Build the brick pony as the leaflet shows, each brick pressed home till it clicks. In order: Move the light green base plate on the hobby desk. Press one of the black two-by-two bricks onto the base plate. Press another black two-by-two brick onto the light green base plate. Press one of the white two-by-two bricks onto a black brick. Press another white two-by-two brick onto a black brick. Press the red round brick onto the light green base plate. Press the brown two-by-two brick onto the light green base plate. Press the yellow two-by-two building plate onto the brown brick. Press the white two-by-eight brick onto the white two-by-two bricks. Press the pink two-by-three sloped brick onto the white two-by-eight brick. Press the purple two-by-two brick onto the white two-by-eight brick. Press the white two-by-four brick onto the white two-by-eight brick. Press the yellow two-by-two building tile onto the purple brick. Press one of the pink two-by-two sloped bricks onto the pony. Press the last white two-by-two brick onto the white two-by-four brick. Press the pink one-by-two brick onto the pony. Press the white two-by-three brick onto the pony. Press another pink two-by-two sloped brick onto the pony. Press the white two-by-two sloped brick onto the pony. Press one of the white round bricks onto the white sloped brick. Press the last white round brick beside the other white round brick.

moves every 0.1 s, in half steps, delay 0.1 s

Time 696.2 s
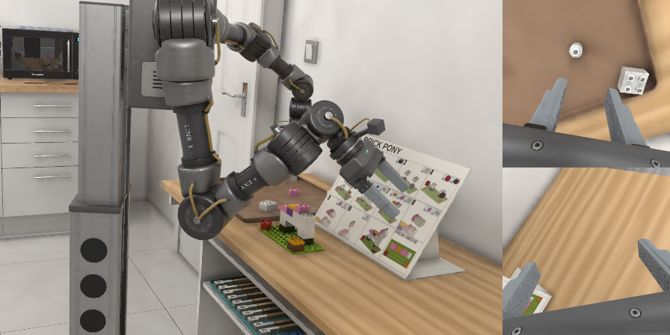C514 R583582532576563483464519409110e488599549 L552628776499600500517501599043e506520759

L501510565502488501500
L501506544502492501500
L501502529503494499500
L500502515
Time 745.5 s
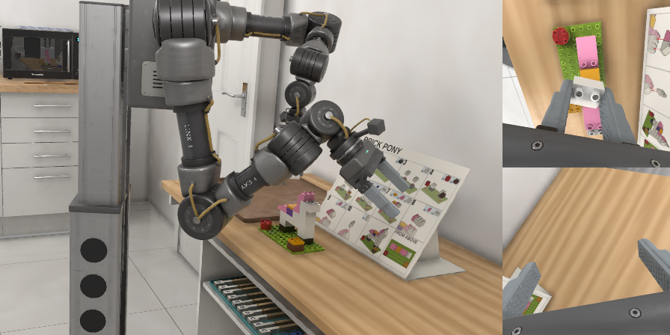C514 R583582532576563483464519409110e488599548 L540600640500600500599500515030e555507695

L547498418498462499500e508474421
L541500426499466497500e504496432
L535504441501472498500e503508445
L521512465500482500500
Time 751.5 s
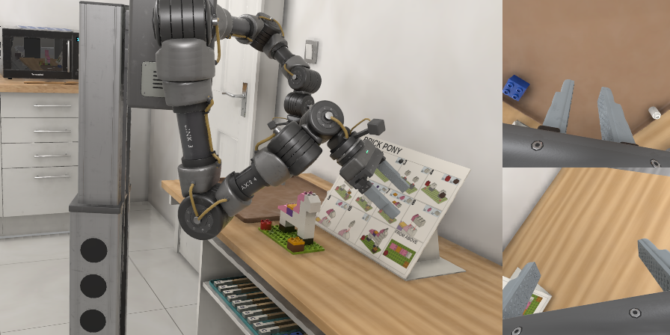C514 R583582532576563483464519409110e488599549 L546619722500600499558501581028e514511755

L493530607500486500500e451510525
L495530608500484500500
L492530609500484500500
L492530605501486498500
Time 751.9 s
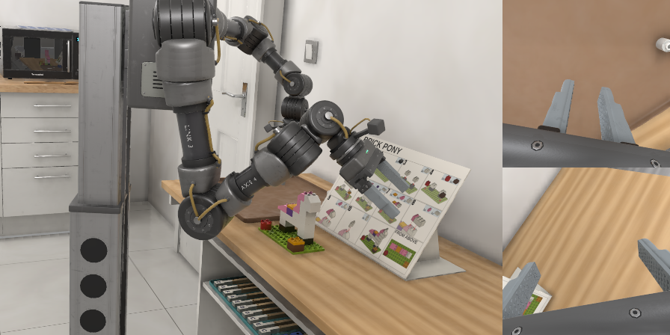C514 R583582532576563483464519409110e488599549 L544625744499600500550501587028e503514761

L494528605501486498500
L493524590502488501500
L495520569502490501500
L498514547
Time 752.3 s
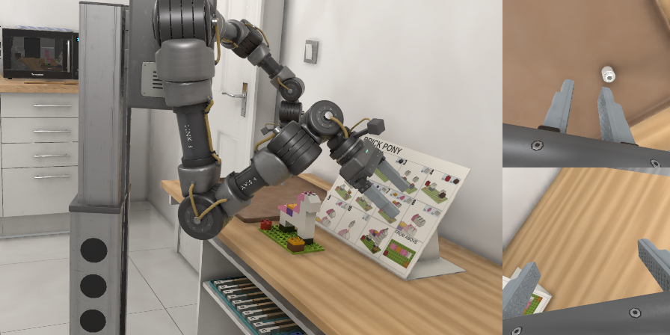C514 R583582532576563483464519409110e488599549 L543631764499600500541501591028e499517763

L499508530501496498500
L500502515
L500500506500498500500
L500500500
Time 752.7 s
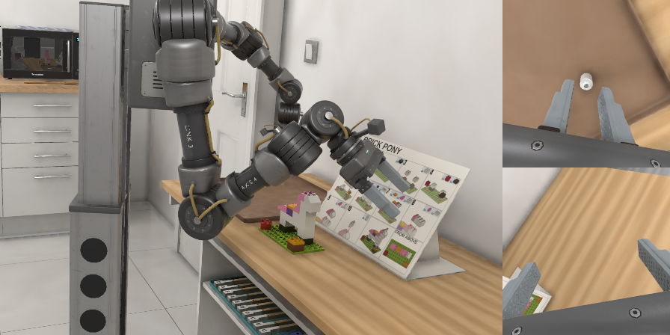C514 R583582532576563483464519409110e488599549 L543632770500600500539500592028e499519762

hold
hold
L503520499
L503538499e521520487
L503542499e523524486
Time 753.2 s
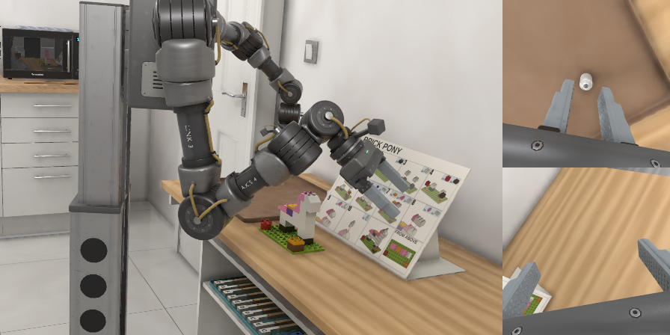C514 R583582532576563483464519409110e488599549 L543633770500600500539500592028e500520762

L502532501
L501518498
L498506499
hold
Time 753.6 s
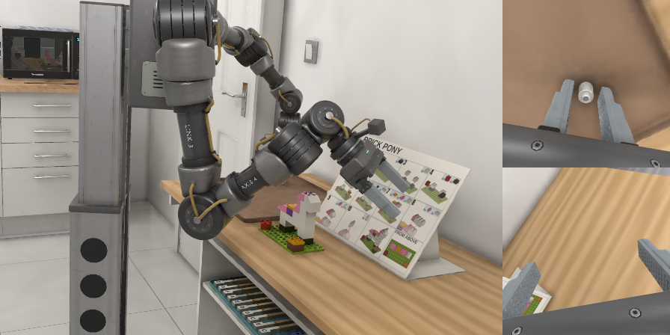C514 R583582532576563483464519409110e488599548 L543640770500600500539500592028e503524759

L500500500501500498472
hold
hold
hold
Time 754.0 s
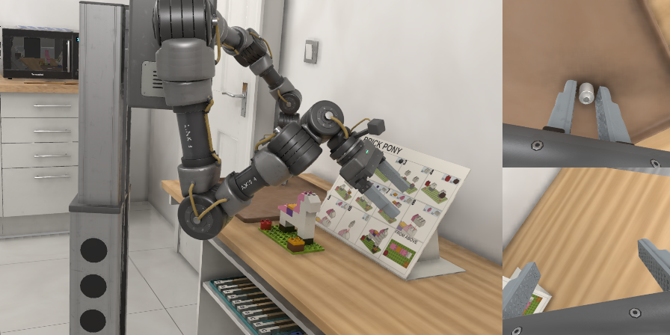C514 R583582532576563483464519409110e488599548 L543641770500600500539500592016e503524760

hold
hold
L500474500
L502448496
L501428477500510500500
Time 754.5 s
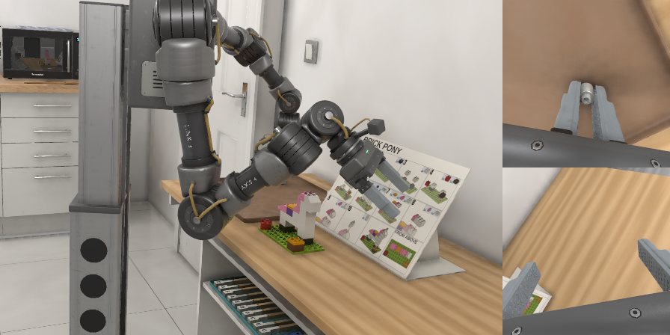C514 R583582532576563483464519409110e488599549 L543639770500600500539500592014e502523760

L502426453501520503500
L503438424499534502500
L505458405499542502500
L504468396500546500500
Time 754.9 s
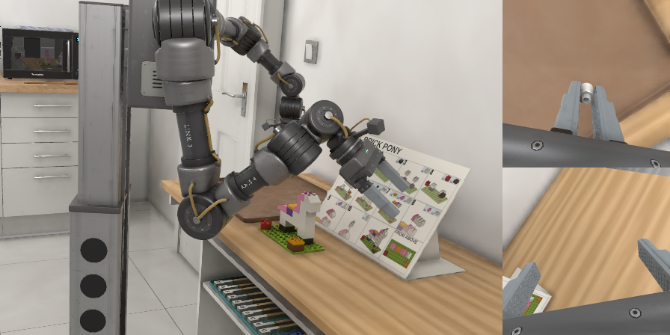C514 R582582532576563483464519409110e488599548 L544625761500600500551500586014e498515763

L505468392500548500500
L505468394499548502500
L505468392499548502500
L505468392499546502500
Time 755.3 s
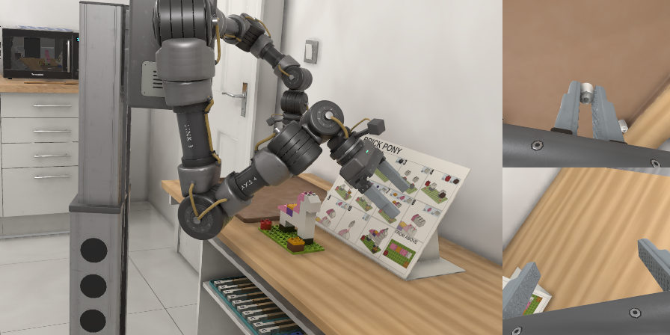C514 R583582532576563483464519409110e488599548 L544618739500600501576499564014e501512762

L505470392500546500500
L505470394500546500500
L505468394499548502500e569486459
L506468395499546502500e574482450
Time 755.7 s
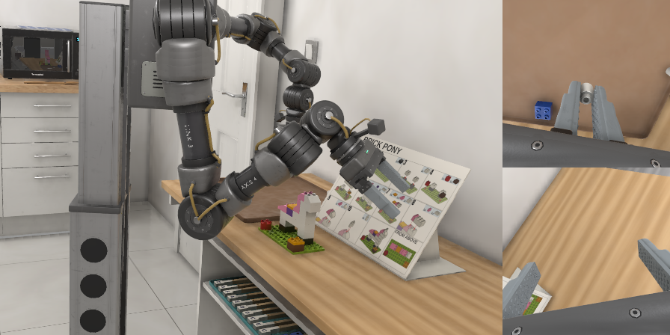C514 R583582532576563483464519409110e488599548 L545612717501600501593499536014e512511756

L505470394499546502500e577480443
L505468392500548500500
L505468394500548500500
L505468392497548501500e575474418
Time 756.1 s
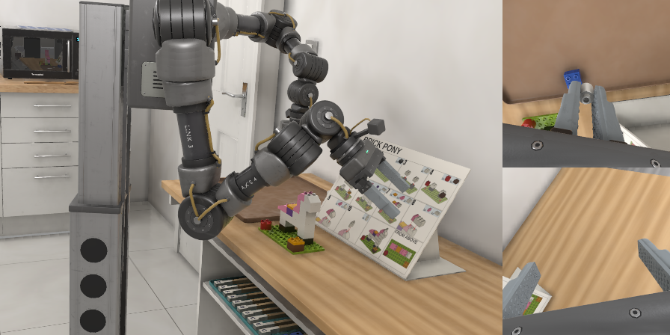C514 R583582532576563483464519409110e488599549 L546605695500600501600500503014e528507744

L504470391499546502500e575472407
L505472392500546500500e569476401
Re499500497 L504474391500548500500e560480401
L505478392497548501500e552484400
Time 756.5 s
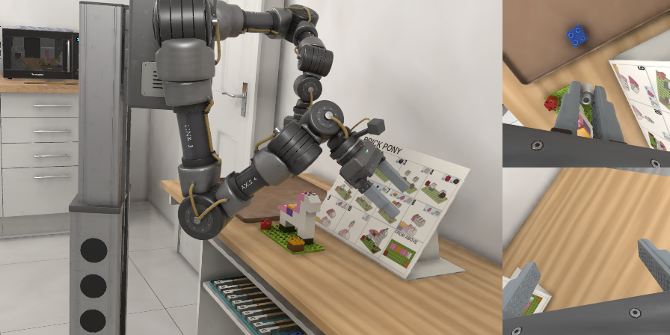C514 R583582532576563483464519409110e488599549 L547599673500600501595500469014e543502726

L506482390497548501500e546484398
L504488391500548500500e541490389
L504490389500548500500
L505496388500550500500
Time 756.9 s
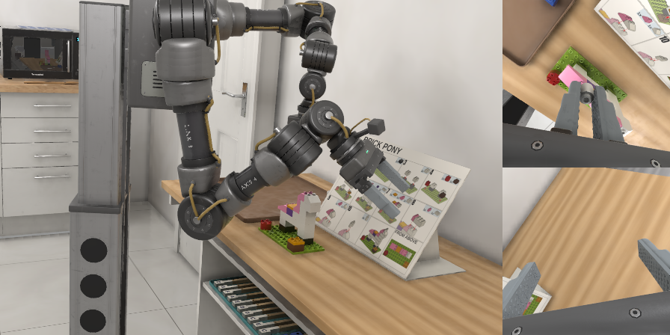C514 R583582532576563483464519409110e488599548 L548595651500600500579500439014e552499704

L505500392498548499500
L503500404498542499500
L502502421500536500500
L502510449500522500500
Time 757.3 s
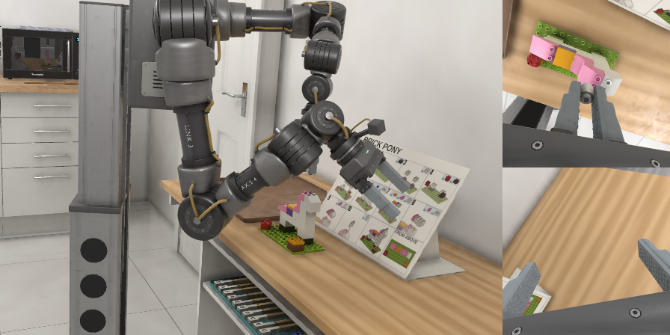C514 R583582532576563483464519409110e488599548 L548595629500600500554500416014e557499682

L502520475498510499500
L502522494
L501518503
L499510502500500500500
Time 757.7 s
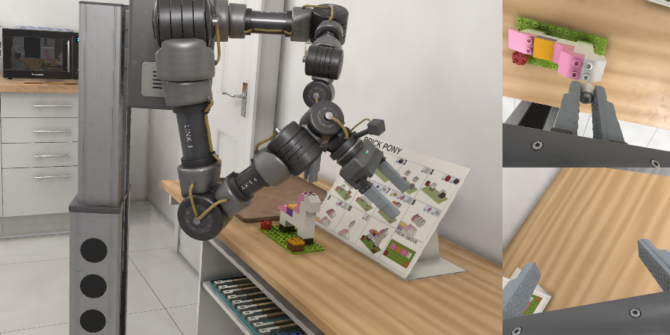C514 R583582532576563483464519409110e488599548 L549598621500600500545500411014e557502675

hold
hold
hold
hold
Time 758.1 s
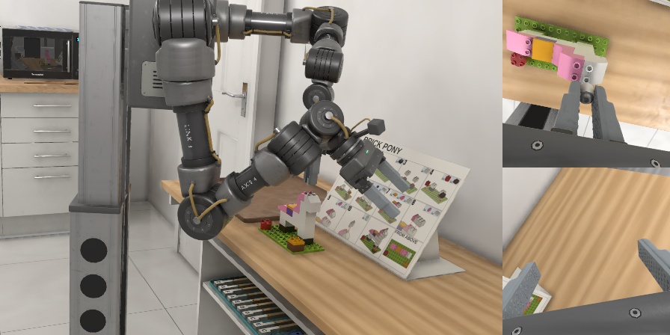C514 R583582532576563483464519409110e488599548 L548599621500600500545500411014e557503675

L501512503
L500522500
L500526500
L498524499
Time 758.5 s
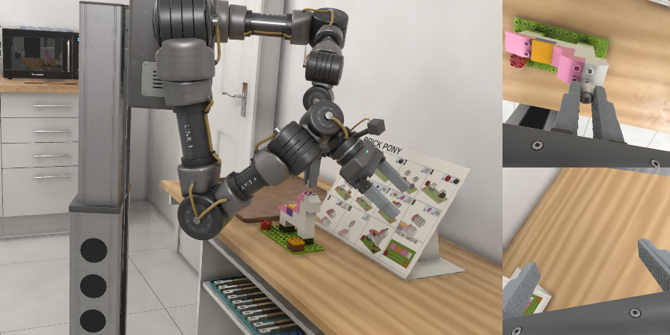C514 R583582532576563483464519409110e488599548 L549602622500600500545500411014e557505675

L500516500
L500510500e500502496
L500510500
L500512500
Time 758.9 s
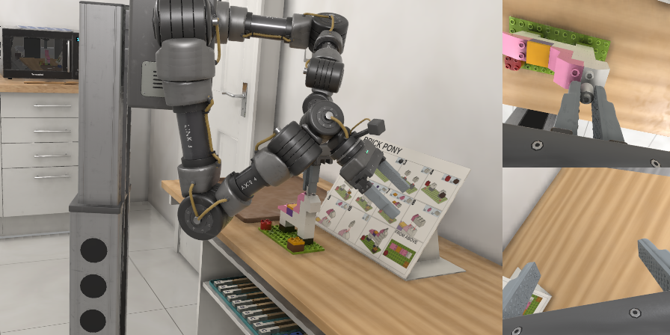C514 R583582532576563483464519409110e488599548 L549605622500600500545500411014e557508674

L500514500
L500516500
hold
hold
L500512500
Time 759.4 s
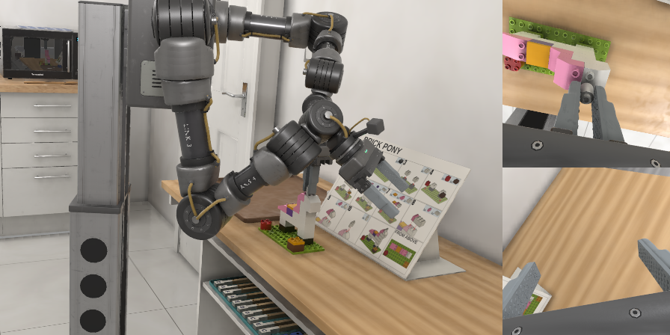C514 R582582532576562483464519409110e488599548 L549605622500600500545500411014e557508674

L500510500
L500508500
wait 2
L500516500
L500522500
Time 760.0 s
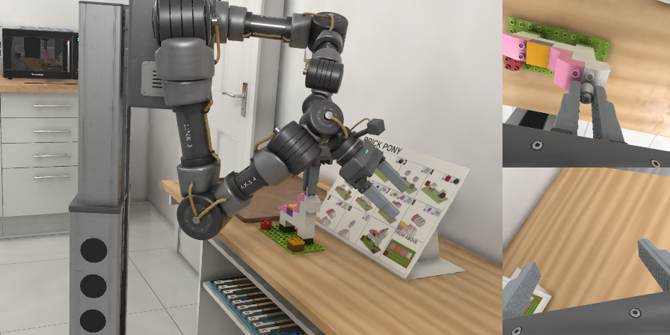C514 R582582532576563483464519409110e488599548 L549605622500600500545500411014e557508674

L500524500
hold
L500516500
L500510500
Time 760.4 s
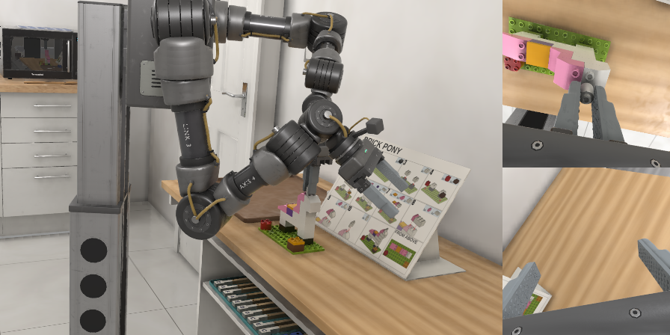C514 R582582532576562483464519409110e488599548 L549605622500600500545500411014e557508674

L500508500
hold
hold
L500500500
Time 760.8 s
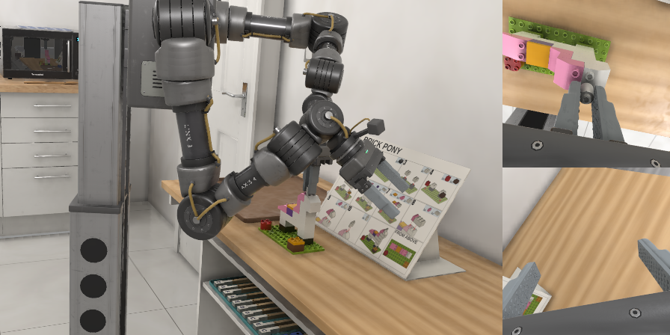C514 R582582532576563483464519409110e488599548 L549605622500600500545500411014e557508674

L500494500
L500492500
L500492500
hold
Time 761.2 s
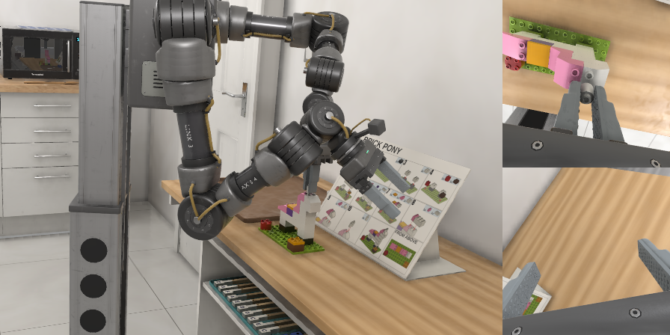C514 R583582532576563483464519409110e488599548 L549605622500600500545500411014e557507674

hold
hold
L499504502
L497508501
L498508499
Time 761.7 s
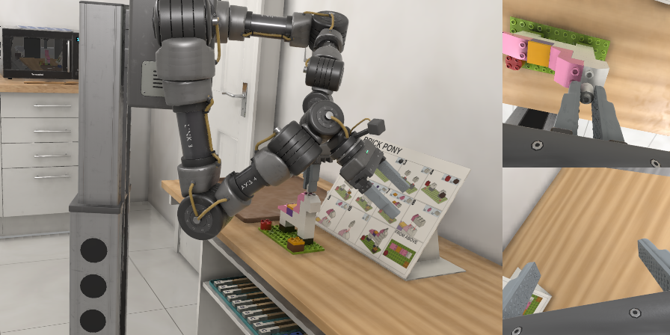C514 R583582532576563483464519409110e488599548 L549604622500600500545500411014e557507674

L498508499
L500510500
L500512500
L500516500
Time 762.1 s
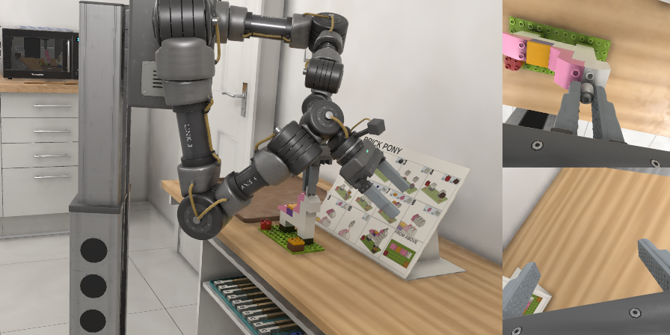C514 R583582532576563483464519409110e488599548 L548605622500600500545500411014e557508674

L500518500
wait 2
L500514500
L500512500
L500510500
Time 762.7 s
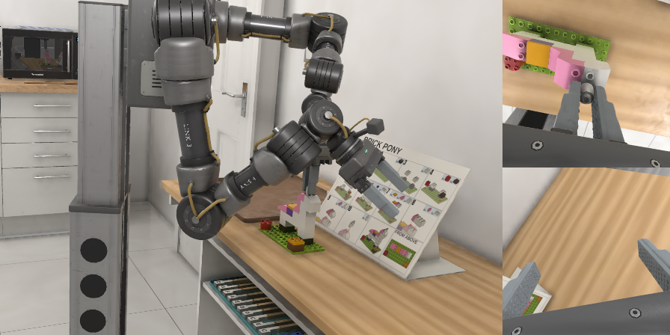C514 R582582532576562483464519409110e488599548 L548605622500600500545500411014e557508674

hold
hold
L500518500
L500524500
L500526500
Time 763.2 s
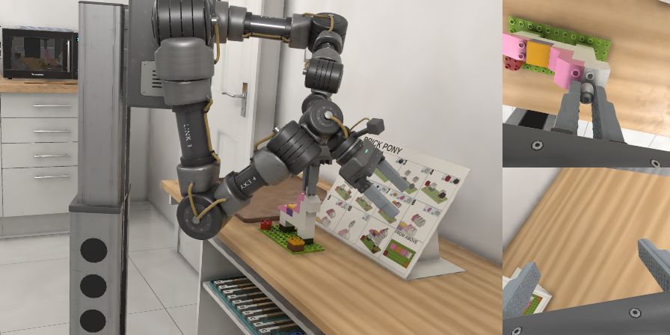C514 R582582532576562483464519409110e488599548 L548605622500600500545500411014e557508674

hold
L500518500
L500512500
L500510500
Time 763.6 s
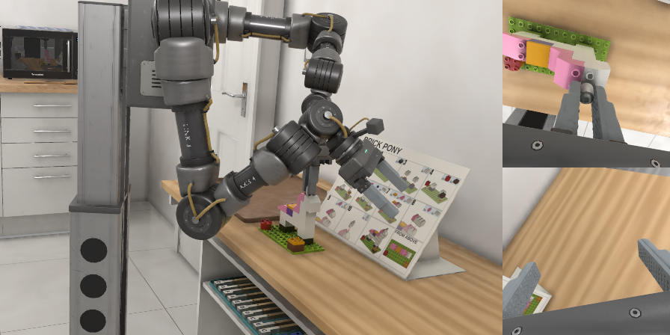C514 R582582532576563483464519409110e488599548 L548605622500600500545500411014e557508674

hold
hold
L500502500
L500496500
L500494500
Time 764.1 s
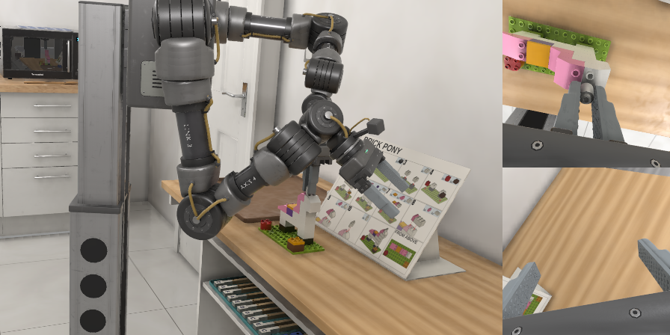C514 R582582532576563483464519409110e488599548 L548605622500600500545500411014e557508674

L500492500
hold
hold
hold
